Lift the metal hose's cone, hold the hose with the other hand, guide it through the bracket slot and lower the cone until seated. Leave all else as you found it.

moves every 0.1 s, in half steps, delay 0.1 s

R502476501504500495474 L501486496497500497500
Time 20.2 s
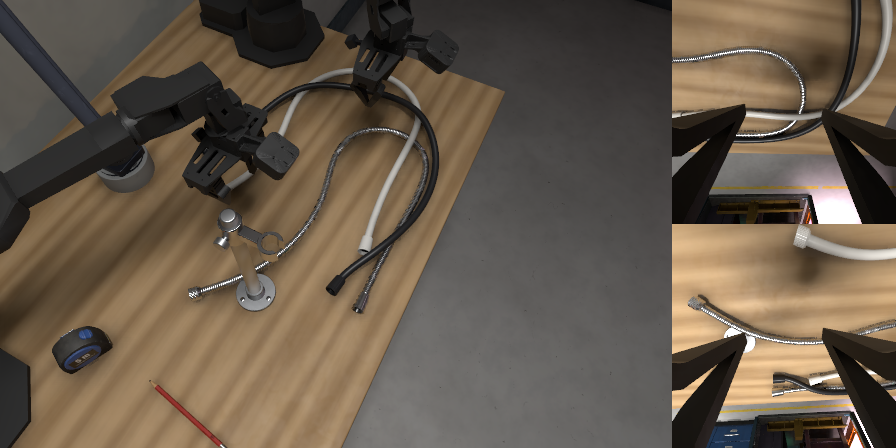C561 R463661352498600499545502589066 L518658403499600502546499589066

R491464490
R473444470
R455420446505502493500
R440396427507506492500
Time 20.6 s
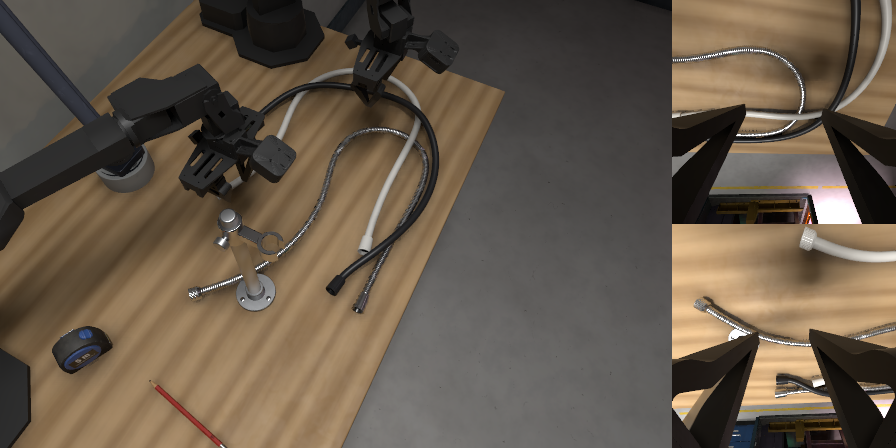C561 R460660350497600498545504589040 L518658403499600502546499589066

R436392411511518494500
R436398400512530496500
R442404391513542499500
R452412382513546499500
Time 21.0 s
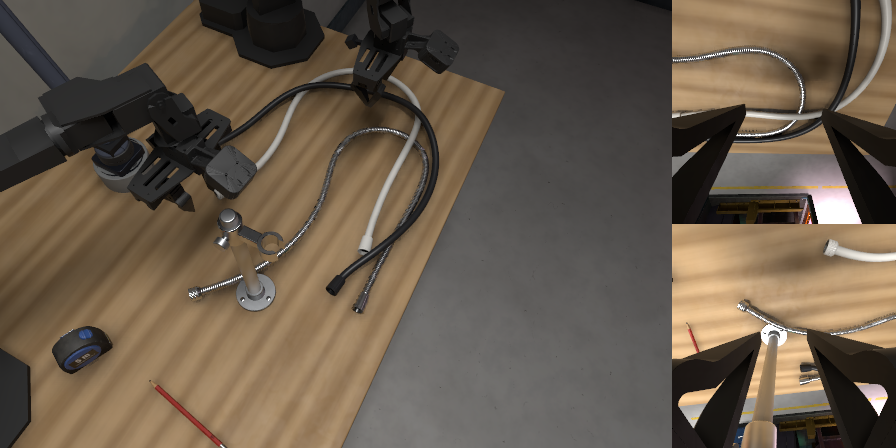C561 R451648337497600501553500585040 L518658403499600502546498589066

R470428374513548499500
R494446367514548497500
R520476366514550497500
R545506369513550499500
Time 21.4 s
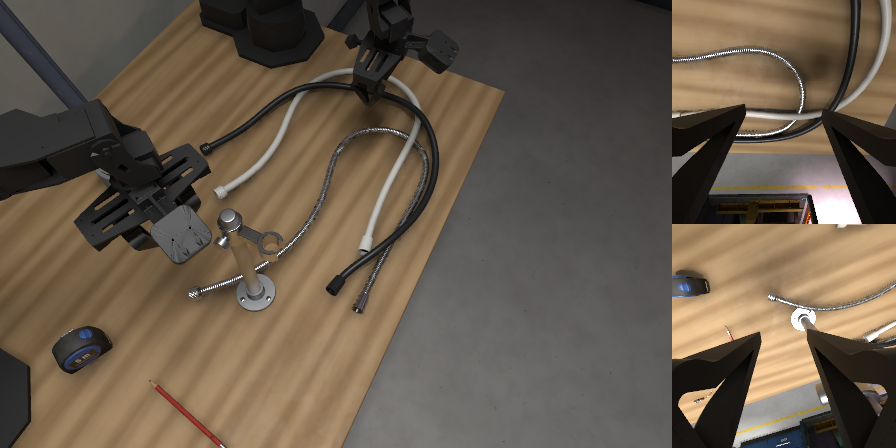C561 R447640319497600508573497569040 L518658403499600502546498589066

R565530384513550499500
R579542398513550499500
R590556413513550499500
R598562427513550501500
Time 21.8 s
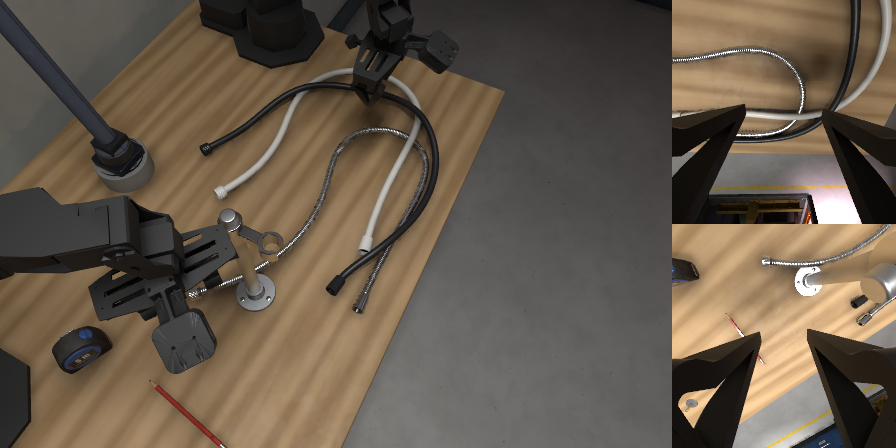C561 R457645300499599515588494547040 L518658403499600502546498589066

R607560441513550499500
R618552456514550497500
R626548479512548496500
R630546504512548496500
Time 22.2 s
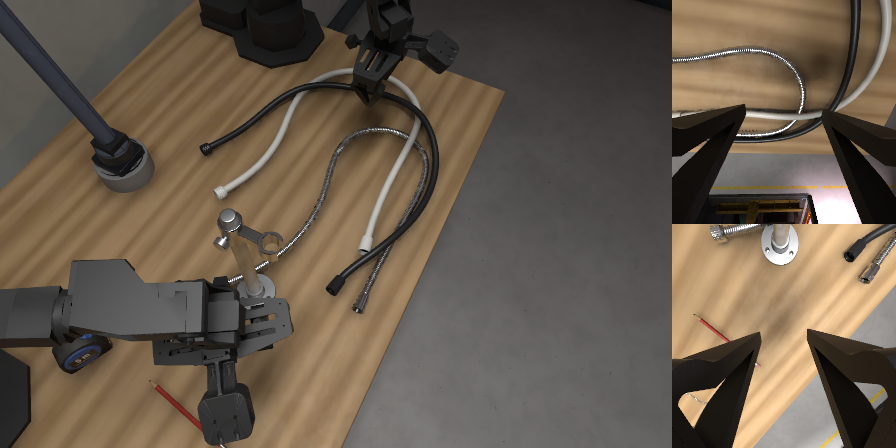C561 R472657291501598521598495521040 L518658403499600502546498589066

R624544529512548496500
R617542548512546496500
R607538568512546496500
R599536586514544497500
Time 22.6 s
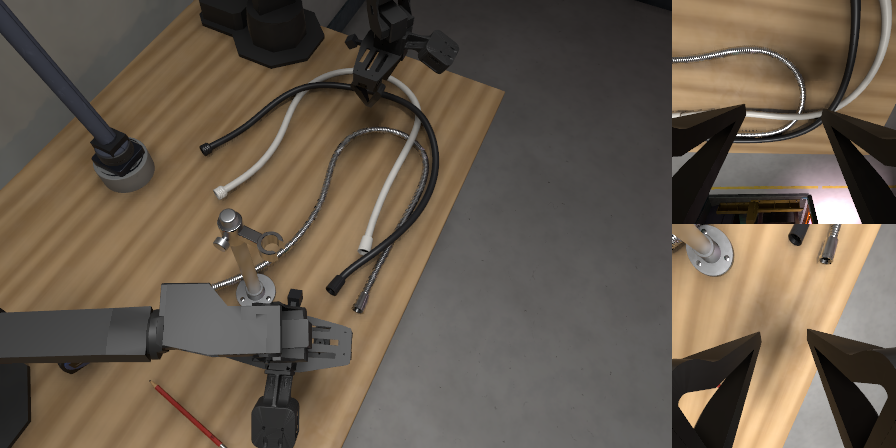C561 R490667294506597525600496493040 L518658403499600502546498589066

R593538597512544496500
R586542598512542496500
R575544587510536495500
R560548573507524494500
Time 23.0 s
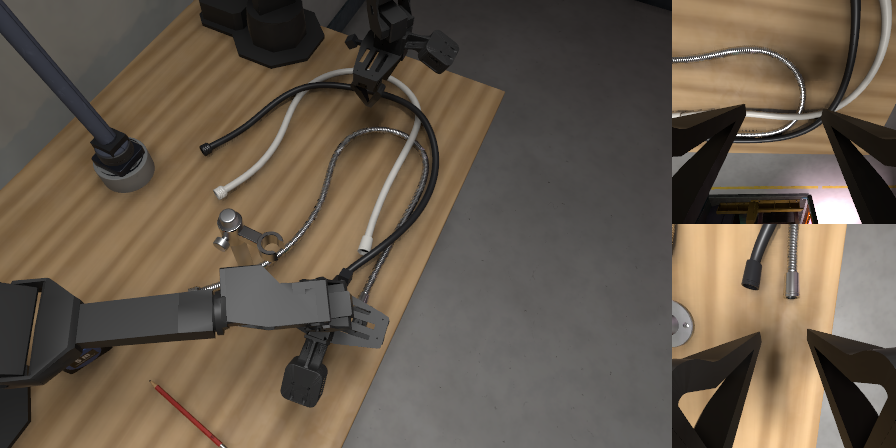C561 R504677307511595529595499468040 L518658403499600502546498589066

R543534549
R530512529
hold
R515478506
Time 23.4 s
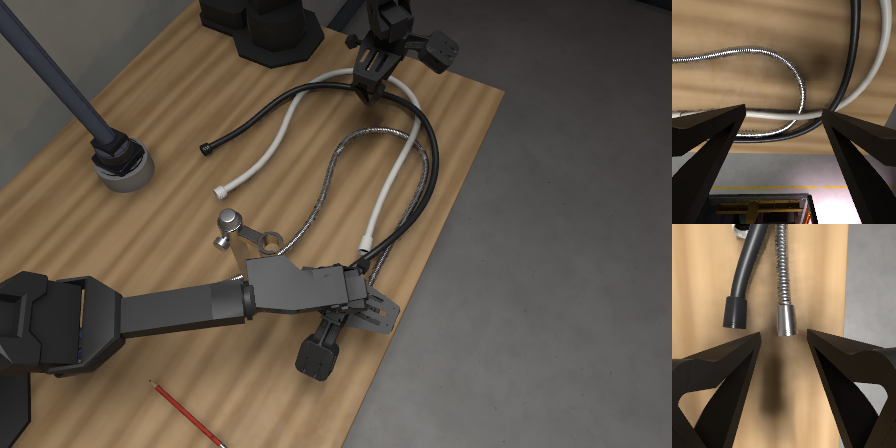C561 R509686315513595529592500461040 L518658403499600502546498589066

R511476504500502494500
hold
R509474504500502494495
R510480508503498493500
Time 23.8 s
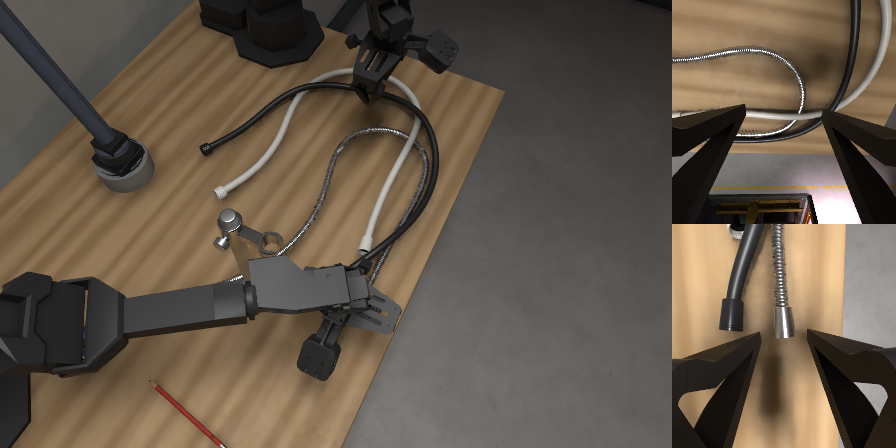C561 R510686314513595529592500460040 L518658403499600502546498589066

R512492513505496493500
R512502518507494492500
R512510518507494492500
R514508518507494492500
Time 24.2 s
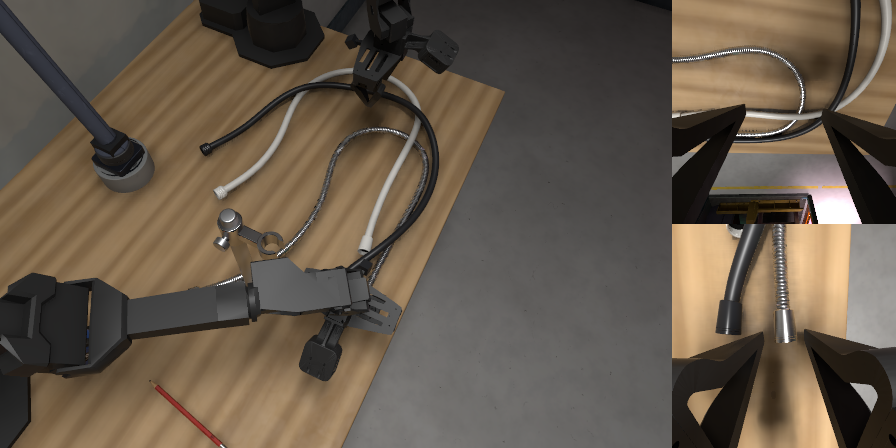C561 R510688315513594530592500462035 L518658403499600502546498589066

R511512517
R506510513
hold
hold
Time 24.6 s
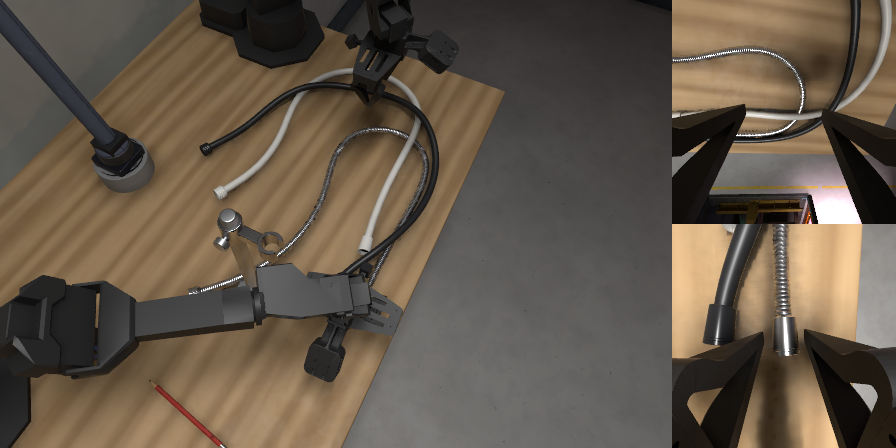C561 R511692317514594532593499463035 L518658403499600502546498589066

R503486510501498496465
hold
hold
hold
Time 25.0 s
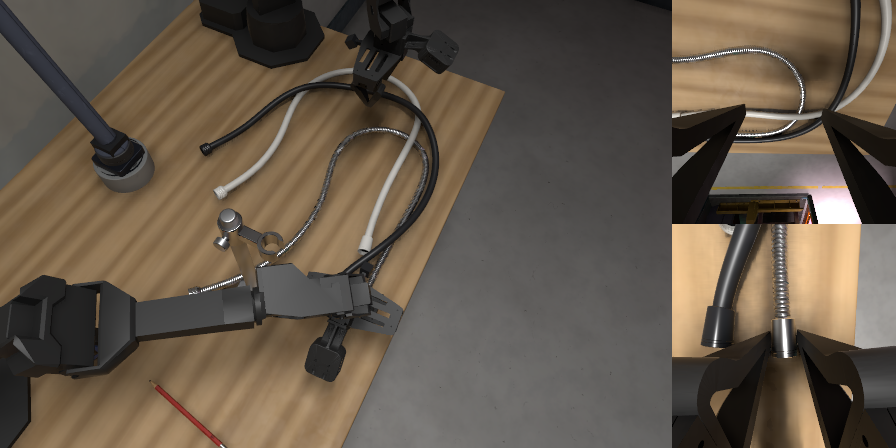C561 R511692317514593533593499463021 L518658403499600502546498589066

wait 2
R500458500498494493500
R498434493494488489500
R501418487491478479500
R505404487489470468500
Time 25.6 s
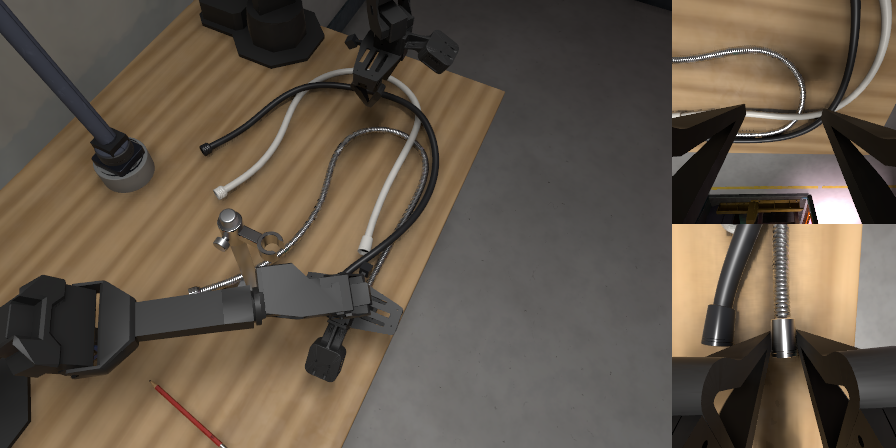C561 R511692316513594532594499465021 L518658403499600502546498589066

R514398486488466459500
R517400483487464456500
R514406480487464456500
R512408479487464456500 L500484494494500498472
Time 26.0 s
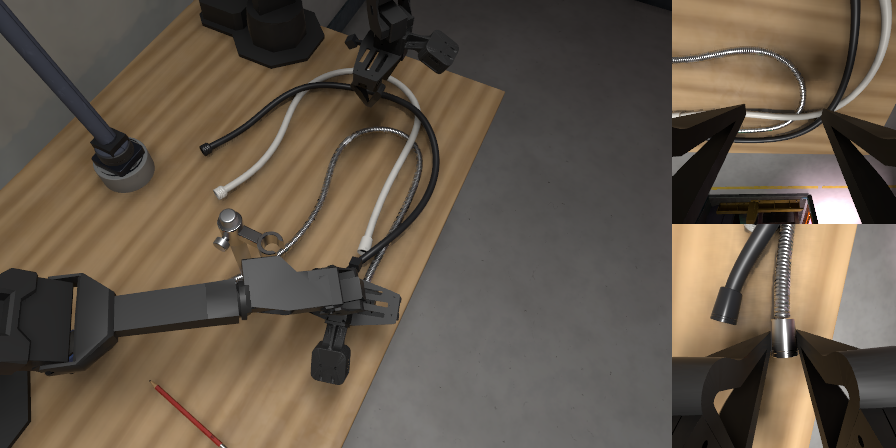C561 R511686314521594529597484482021 L518658403499600502546498589066

R511408477487464456500 L498476478487506495500
R511408477490464455500 L492468460478514491500
R513408473490466455500 L486466447472522489500
R512408470490466455500 L482464441470526488500
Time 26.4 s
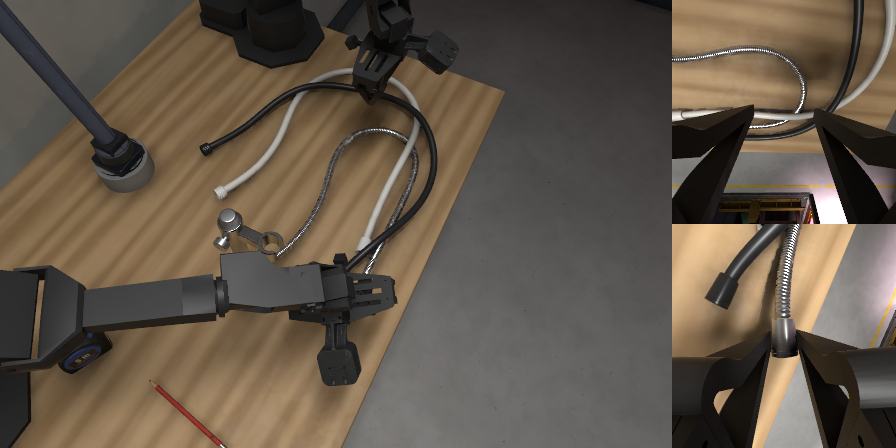C561 R511680312531591528594466506021 L518658402500600500547500588047

R511408468490466455500 L480462441468528488500
R508406469489466457500 L485462440466528489500
R507406471489466457500 L485460438464528488500
R506404472489466457500 L485460438465528486500
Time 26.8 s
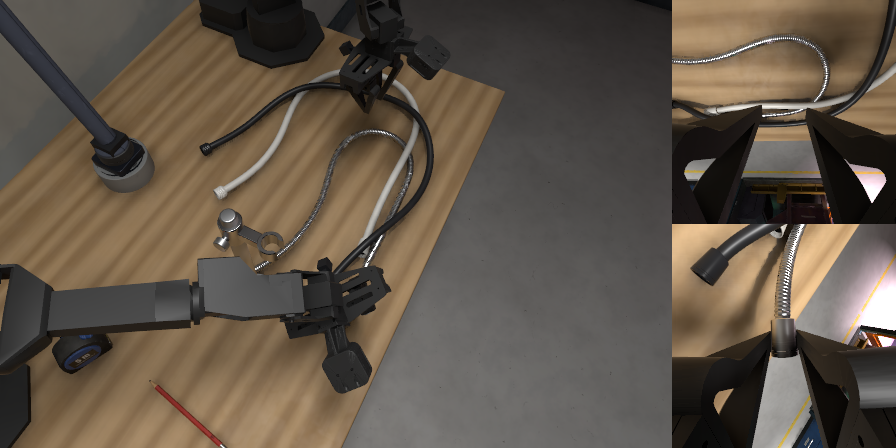C561 R511674309542586530582450528021 L516655393503599486559510580038

R506404474490466455500 L483460440465526486500
R503404475490466455500 L481458439466528487500
R502406477490468455500 L481460439466528489500
R502408479490468455500 L483462440466528489500
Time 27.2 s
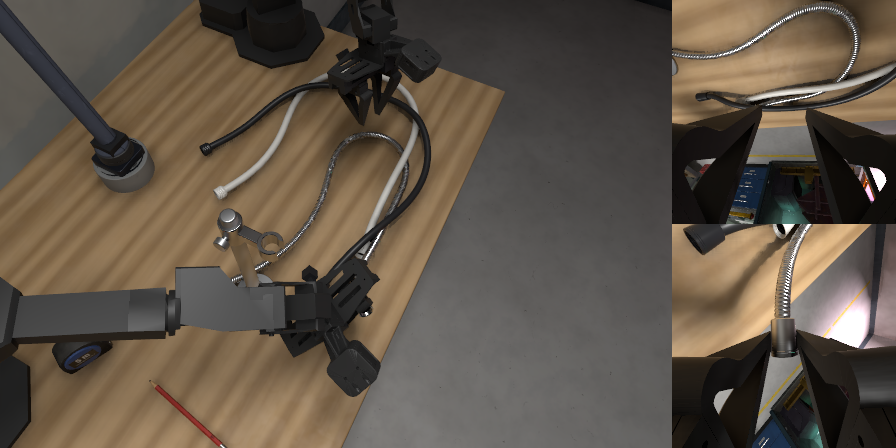C561 R511667307550580534564439547021 L514653383505595470571518568038

R498406482490468455500 L483466440466526489500
R495404485489468457500 L483470440468526489500
R492404488489468457500 L482470437468526489500
R490404492489466457500 L482470435468528489500
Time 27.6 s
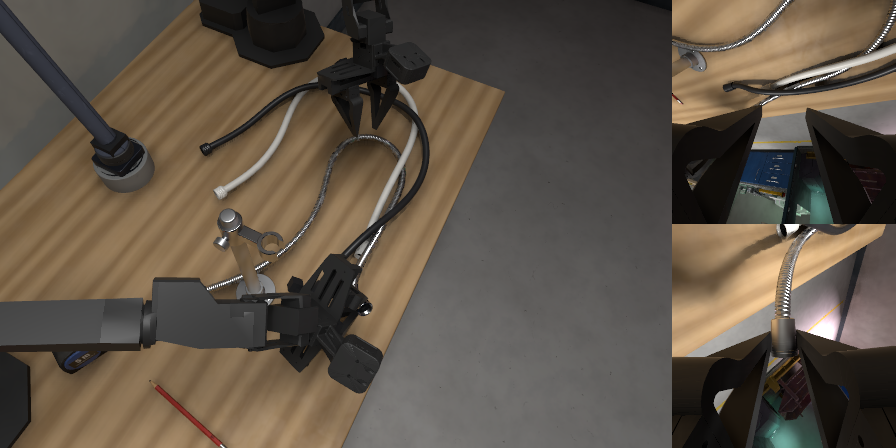C561 R511661305557572540540434563021 L512650375504589454581523553038

R490406494489466457500 L483468433468528489500
R487408495491466458500 L484460431466526489500
R484410496491466458500 L487454430464526488500
R482412497491466458500 L487450428462526487500
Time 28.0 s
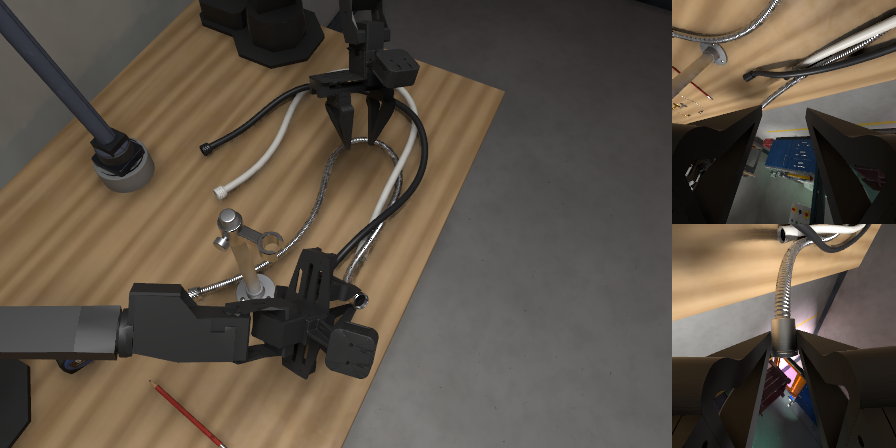C561 R509654306560564547513434574021 L510648366501581442590526537038

R479412498491466458500 L485454430464526488500
R478412500491466458500 L484456431464526488500
R480414503491466458500 L481458433464526488500
R479414505489466457500 L481456433463526490500
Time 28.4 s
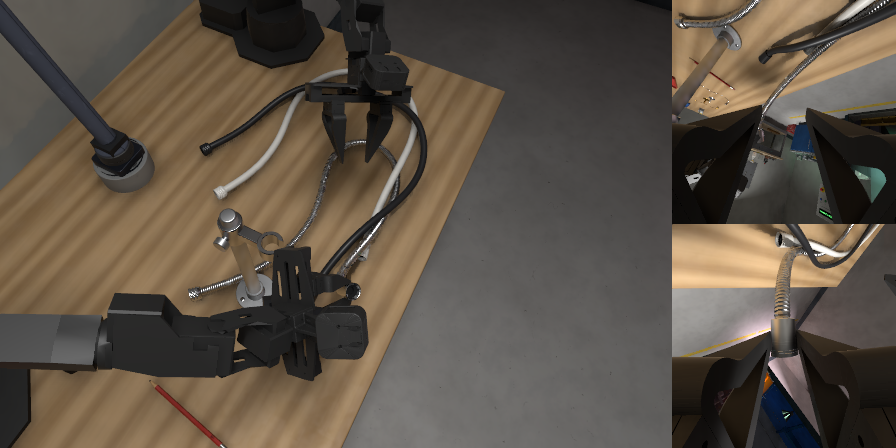C561 R506647307561556556485439578021 L508645356496571429595524518038

R476416506489464457500 L483456433465526491500
R474414505489464457500 L483456433465526491500
R477412504489466457500 L481458434465526491500
R480408503489466457500 L478460436464526492500
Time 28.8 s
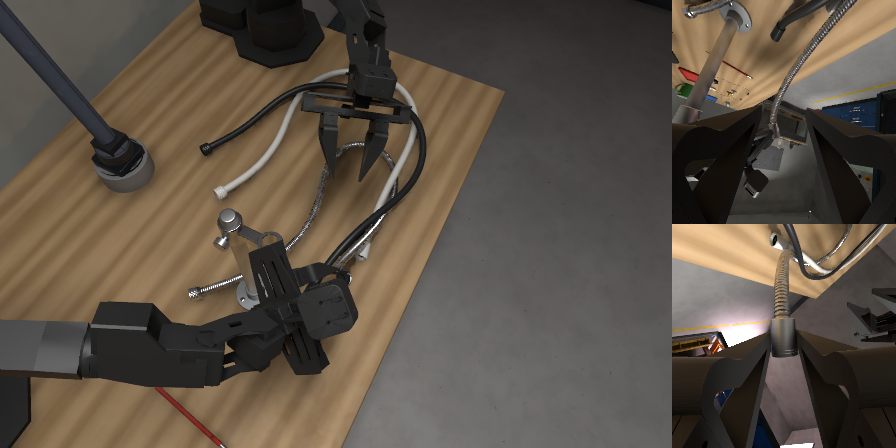C561 R503642309558549565457451576021 L505643347488559421598520500038

R478406506490466455500 L477460437466526493500
R477402508490464455500 L475460437466526493500
R476404508489464453500 L475462439464526492500
R473408509489464453500 L474464440465528491500
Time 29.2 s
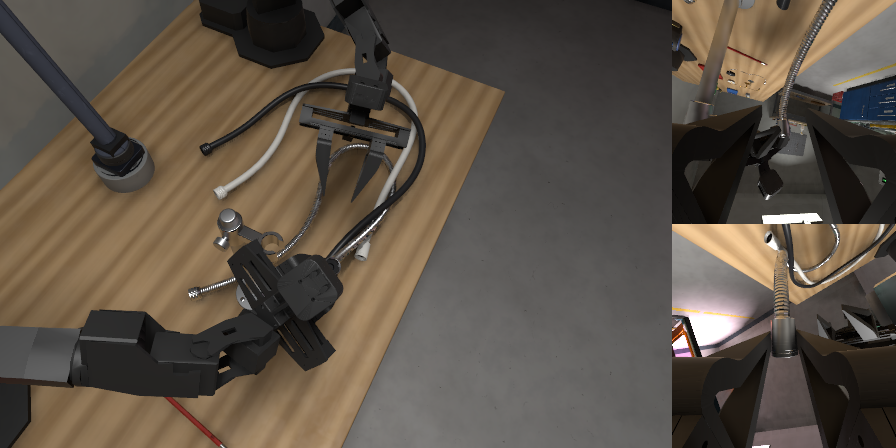C561 R499637310552545573435465568021 L502641338478548415597514483038

R468414509489464453500 L475466443467526491500
R466418510490466455500 L476468446469524492500
R459428516491470462500 L479472444472518494500
R455436521493476469500 L480476443478512496500
